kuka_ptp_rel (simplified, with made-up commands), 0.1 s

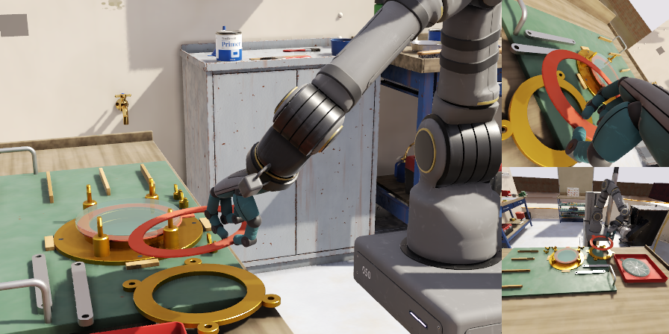R joints -86 10 -63 122 -39 58 111, 416 40 118, 3 -7 -100, 43 -90 8, 7, tips 15 25 90, 16 52 93, 5 38 53. Torso joints 530. Base. Camera 645 873 476, -28 -92 -29, -95 30 -1

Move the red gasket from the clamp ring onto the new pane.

PTP_REL {A1 0.93, A2 0.66, A3 -0.29, A4 -0.19, A5 0.20, A6 -0.45, A7 -0.36}
GRIP(0.0)
